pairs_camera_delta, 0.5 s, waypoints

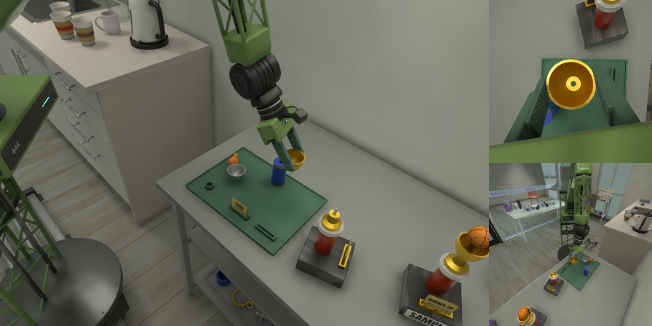R 130 -6 837, 44 80 40, -47 58 -66, 56. Base. Camera 766, 4 -74 -67

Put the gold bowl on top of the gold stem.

position x=+63 y=+55 z=-112 rotation rx=-0.5 ry=+7.6 rz=+6.8 grip=-8 | base forward=+0 left=+0 turn_left=+0.0
